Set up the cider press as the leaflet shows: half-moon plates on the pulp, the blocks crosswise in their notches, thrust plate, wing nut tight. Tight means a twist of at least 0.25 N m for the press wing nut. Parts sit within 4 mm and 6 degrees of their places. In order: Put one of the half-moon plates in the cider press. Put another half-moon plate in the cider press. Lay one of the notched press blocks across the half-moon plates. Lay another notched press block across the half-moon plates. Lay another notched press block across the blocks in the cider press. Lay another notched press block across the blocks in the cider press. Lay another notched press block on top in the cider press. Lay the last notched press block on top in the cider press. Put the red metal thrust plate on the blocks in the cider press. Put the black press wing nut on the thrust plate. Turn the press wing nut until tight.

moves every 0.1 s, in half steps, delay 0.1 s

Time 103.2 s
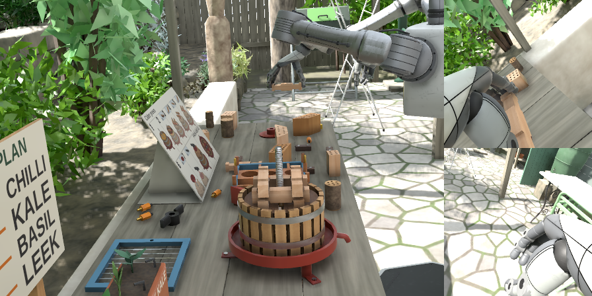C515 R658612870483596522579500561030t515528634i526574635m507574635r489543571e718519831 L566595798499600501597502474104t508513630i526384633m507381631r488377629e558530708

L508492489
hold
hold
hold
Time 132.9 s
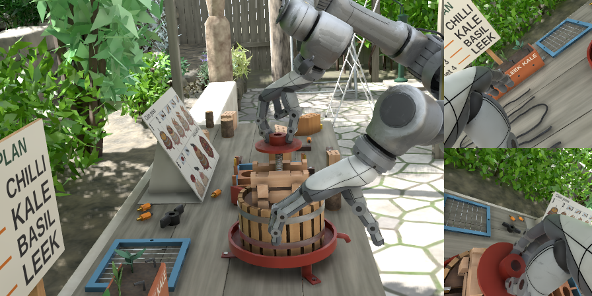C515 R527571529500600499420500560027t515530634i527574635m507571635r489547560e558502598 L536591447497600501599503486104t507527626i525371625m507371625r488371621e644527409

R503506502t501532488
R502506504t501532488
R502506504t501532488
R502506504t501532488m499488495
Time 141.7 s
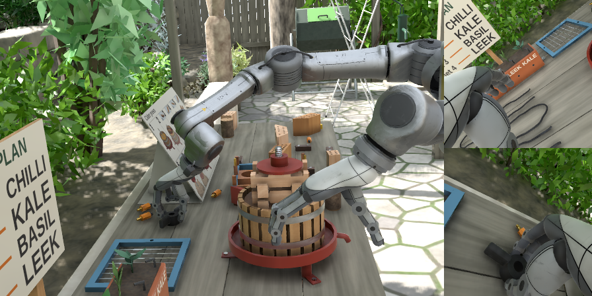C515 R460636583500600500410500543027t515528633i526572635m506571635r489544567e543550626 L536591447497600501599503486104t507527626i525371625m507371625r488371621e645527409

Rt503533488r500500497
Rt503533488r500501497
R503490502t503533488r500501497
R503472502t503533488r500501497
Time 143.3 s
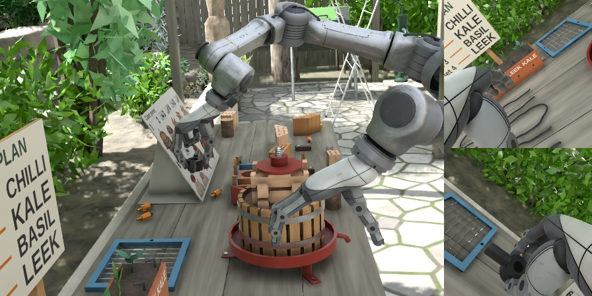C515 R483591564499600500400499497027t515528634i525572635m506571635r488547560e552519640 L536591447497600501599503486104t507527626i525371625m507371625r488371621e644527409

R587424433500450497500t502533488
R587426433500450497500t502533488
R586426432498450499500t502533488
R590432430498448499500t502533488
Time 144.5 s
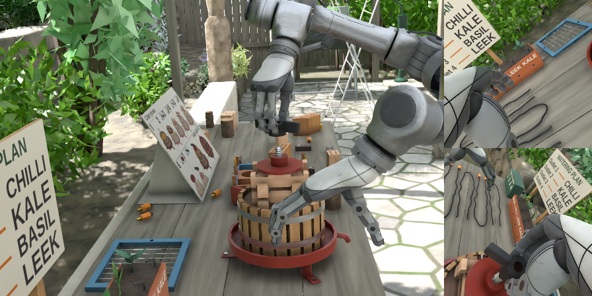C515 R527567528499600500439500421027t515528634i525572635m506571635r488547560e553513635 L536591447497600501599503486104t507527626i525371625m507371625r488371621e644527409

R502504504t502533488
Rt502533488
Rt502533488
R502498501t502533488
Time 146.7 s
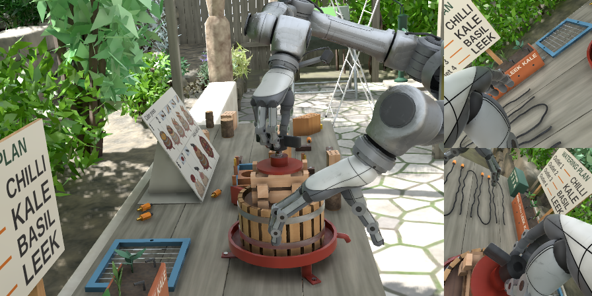C515 R526572528501600499440500420027t515528634i526572635m507571635r488547560e551516635 L536591447497600501599503486104t507527626i525371625m507371625r488371621e644527409

R504498501500510500500t501530490m500487495
R504498501501550498500t501529490i497484495
R507496500501592498500t501528490m499488495
R507496500503614500500t501528491m499488495
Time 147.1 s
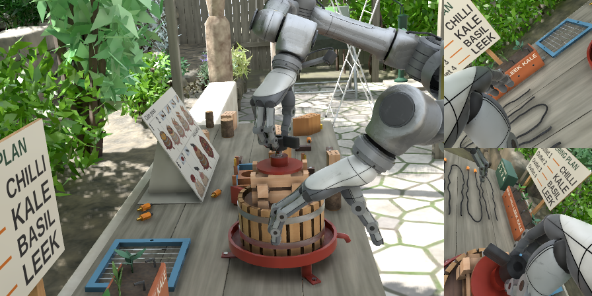C515 R526572528502600499417501444028t515528634i526572635m507571635r488547560e554508629 L536591447497600501599503486104t507527626i525371625m507371625r488371621e644527409

R507496500502620501500t501527491
R506496502502620501500t501528491m500487495
R506496502503620500500t501529490
R506496499503620500500t501529490
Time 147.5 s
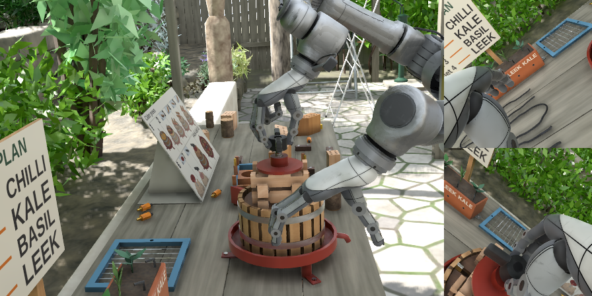C515 R526572528501600498401501513028t515528634i526572635m507571635r488547560e557500614 L536591447497600501599503486104t507527626i525371625m507371625r488371621e644527409

R506498499503618500500t501529490
R506498499503618500500t501529490
R506498499503608500500t501529490
R507498500503568500500t501529490
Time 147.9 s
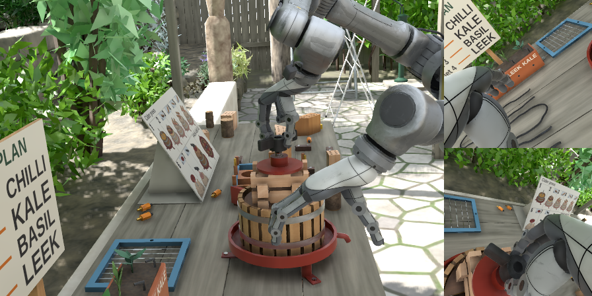C515 R527573528500600499450501587028t515528634i526572635m507571635r488547560e560504588 L536591447497600501599503486104t507527626i525371625m507371625r488371621e644527409

R506496502501528498500t501529490
Rt501529490i497483495
Rt501529490
R503498502t500521494i498488497m500490497
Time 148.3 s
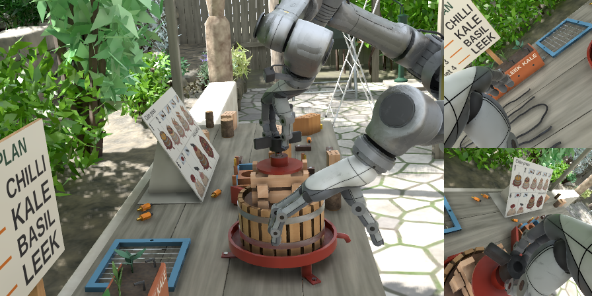C515 R527573528501600500461501592028t515528634i526572636m507571635r488547560e560506586 L536591447497600501599503486104t507527626i525371625m507371625r488371621e644527409

R504496501t500506499i499496499m500497499
Rt500499500i500501500m500501500e506494492
R506496502
R506494502t500499500e510488490
Rt500499500i500500499m500500499e512490491
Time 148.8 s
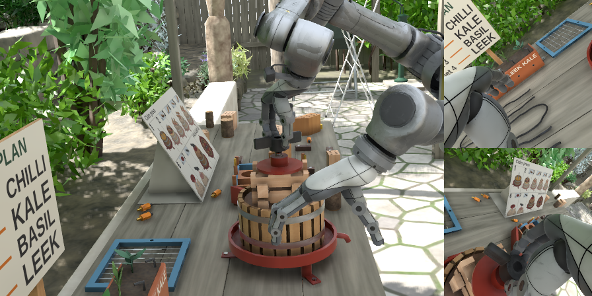C515 R527572528501600500461501592031t515527634i526575636m507574636r488547560e560504585 L536591447497600501599503486104t507527626i525371625m507371625r488371621e644526409

R502492501t499497500i500502500m500503500
R502478504t499494500i499506500m500507500r500498504e517480490
R502466507t499492500i499509500m500510500r500499505e524466491
R503462512t499492500i499509500m500509500r501499506e525464496
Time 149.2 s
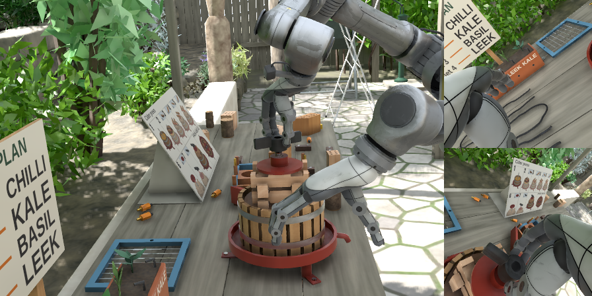C515 R527570528501600499461501592040t514522634i526579636m507579636r488546562e565499584 L536591447497600501599503486104t507527626i525371625m507371625r488371621e644527409

R506464519500500503500i500505500r501499506
R505468526
R506474529r500498504
R504486521
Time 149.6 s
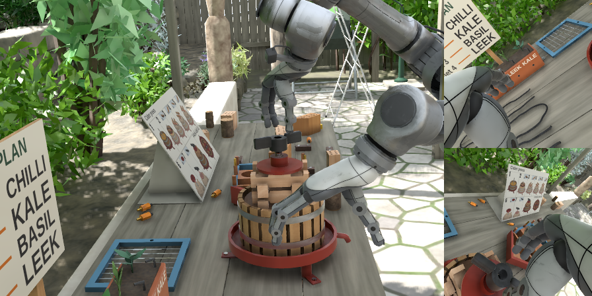C515 R528564531500600500461500592053t513516634i526586636m507586635r489545569e567494586 L536591447497600501599503486104t507527626i525371625m507371625r488371621e644527409

hold
hold
hold
R503498502
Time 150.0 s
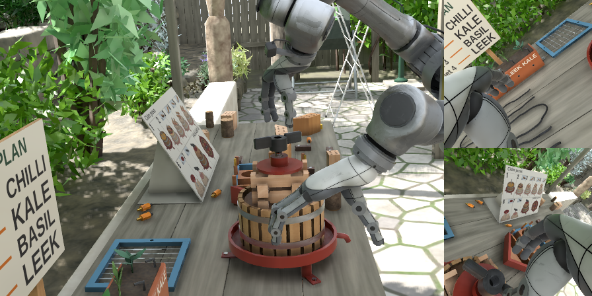C515 R528562533500600500461500592054t513516634i526586636m507586635r489543571e567492588 L536591447497600501599503486104t507527626i525371625m507371625r488371621e644527409

Rt500501500
Rt501507501i501511499m500506501r500500502
Rt506538498i502535493m500524502r500500520
Rt512564487i503556479m499549496r496531553
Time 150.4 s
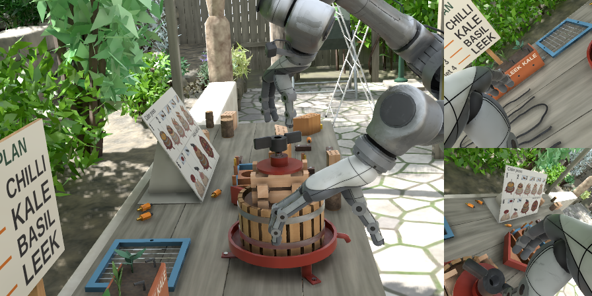C515 R528562533500600500461500592054t513517634i526589636m507587636r489543571e567492588 L536591447497600501599503486104t507527626i525371625m507371625r488371621e644527409

Rt515576468i501547478m498566478r493588548
Rt512556466i500528481m498552473r492608511
Rt506527479i500511490r496576483
Rt502507493i500506495m499508492
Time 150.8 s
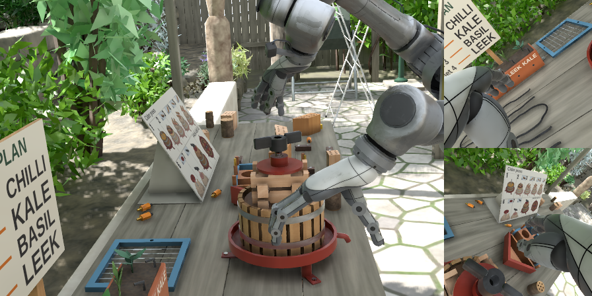C515 R528562533500600500461500592038t529600606i528648612m505660615r481639620e567492588 L536591447497600501599503486104t507527626i525371625m507371625r488371621e644527409

Rt499497501i496489510m499491508r500502498
Rt498487502i490455527m499447525r501475515
Rt495469496i490422527m500400504r505420512
Rt493450484i495423513m502401461r508399472
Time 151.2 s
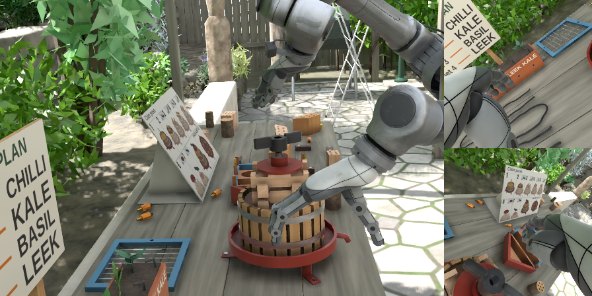C515 R528562533500600500461500592013t529596604i520622630m504628633r482634622e567492588 L536591447497600501599503486104t507527626i525371625m507371625r488371621e644527409

Rt495459483i500447500m503442449r506427445
Rt498480486r503473456
Rt499493496i500492498r501497484
Rt500496498i500495499m500500494r500500494
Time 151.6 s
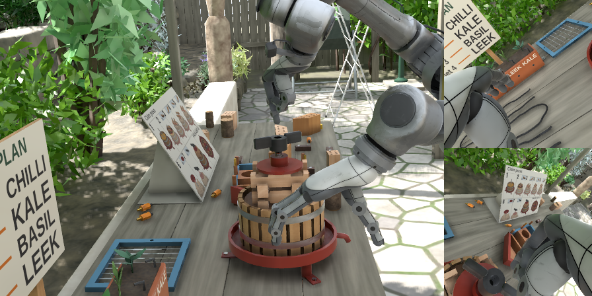C515 R528562533500600500461500592000t523551588i518556636m506547585r489543577e567492588 L536591447497600501599503486104t507527626i525371625m507371625r488371621e644527409

R502500507i501495499r500501495
R502506517m500500497
R504514525i500499500
R504522528
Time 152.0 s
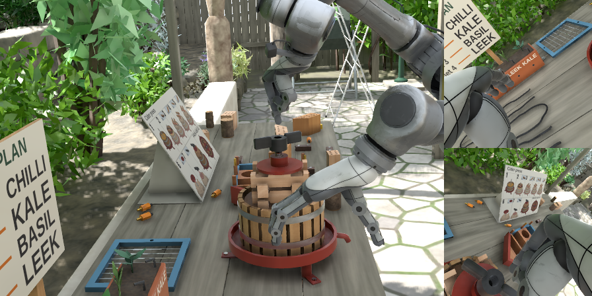C515 R528563535500600500461500592000t523548587i519551634m506547580r489543572e567492591 L536591447497600501599503486104t507527626i525371625m507371625r488371621e644527409

R503526522i500501500
R504532515501500498500
R509532504
R535520484
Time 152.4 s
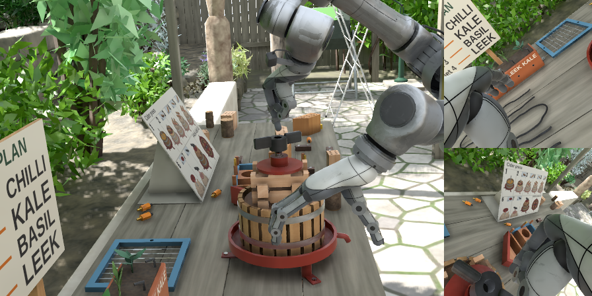C515 R529569539500600500461500592000t522548587i519552634m507547580r489543572e564494593 L536591447497600501599503486104t507527626i525371625m507371625r488371621e644527409

R556506462
R550498440
R524498428
R488500426i499502501
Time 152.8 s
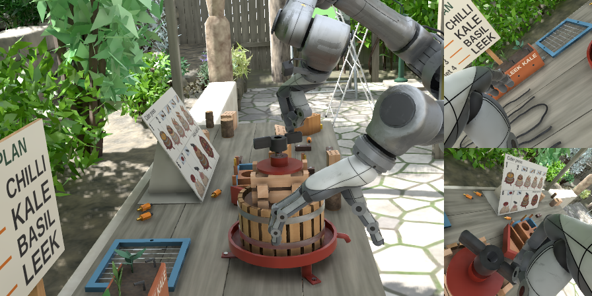C515 R537571529500600500461500592000t522548587i519554635m507547580r489543572e567496583 L536590447497600501599503486104t507527626i525371625m507371625r488371621e644527409

R458502436
R432502464i499500500
R422502494i500496499
R426502532i501496499
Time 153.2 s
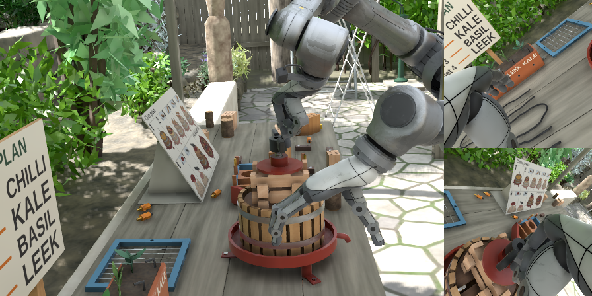C515 R527571518501600501462500592000t522548587i518556636m507547580r489543572e567505573 L536591447497600501599503486104t507527626i525371625m507371625r488371621e644527409

R441500558i501495499e482498534
R471498578i501496499
R502498584i500498499
R539498574
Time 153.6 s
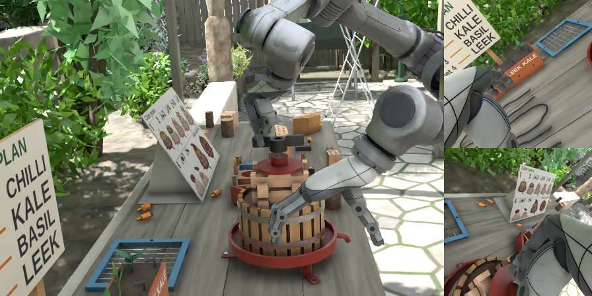C515 R518572529501600500461500592000t522547587i519548633m507547580r489543572e563500584 L536591447497600501599503486104t507527626i525371625m507371625r488371621e644527409

R562498554i500499500
R579498521
R581498488i500501500
R568498456i499504501
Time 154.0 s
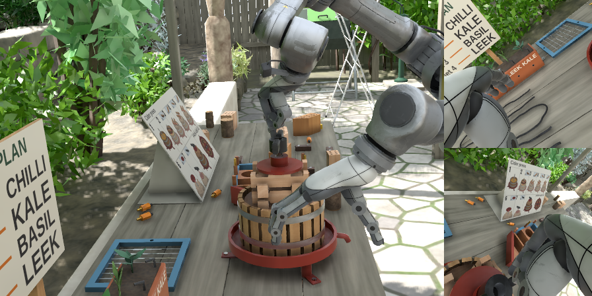C515 R530572538500600500461500592000t522547587i519548633m507547580r489543572e565494591 L536590447497600501599503486104t507527626i525371625m507371625r488371621e644527409

R545498434
R510500423i499503501
R478502426i499503501
R448502446i499503501
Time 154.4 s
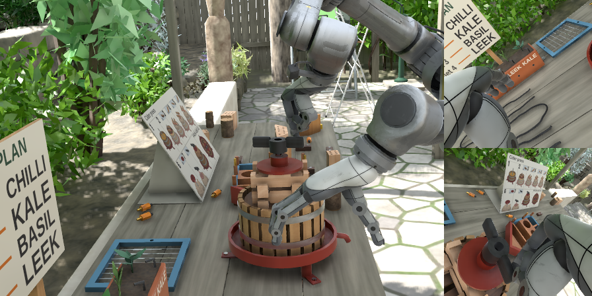C515 R536572524500600501461500592000t522547587i518554635m507547580r489543572e567499577 L536591447497600501599503486104t507527626i525371625m507371625r488371621e644527409

R429502472i499501500
R422500507i500499500
R430502537i500498499
R450500567e482492544
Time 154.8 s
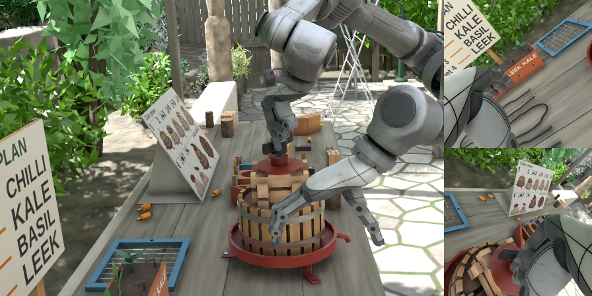C515 R522572519501600501462500592000t522547587i518555635m507547580r489543572e565505574 L536591447497600501599503486104t507527626i525371625m507371625r488371621e644527409

R479500582i500496498
R516498582i500497499
R546498569i500496499
R569498544i500497499
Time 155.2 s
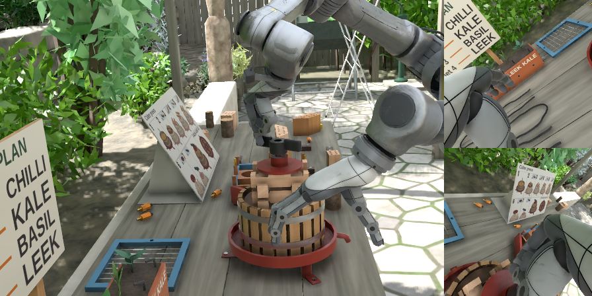C515 R520573534500600500461500592000t522547587i519548633m507547580r489543572e563498589 L536590447497600501599503486104t507527626i525371625m507371625r488371621e644527409

R580498513i501496499
R578498476
R564498448
R533500430i500499499
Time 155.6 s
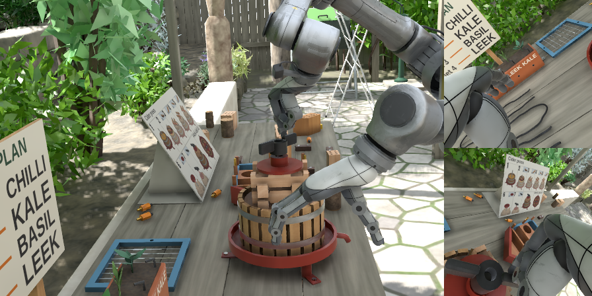C515 R535573535500600500461500592000t522547587i520547633m507547580r489543572e566494587 L536590447497600501599503486104t507527626i525371625m507371625r488371621e644527409

R503502422
R466502432i499501500
R442500451i500499500
R425500484i500498499
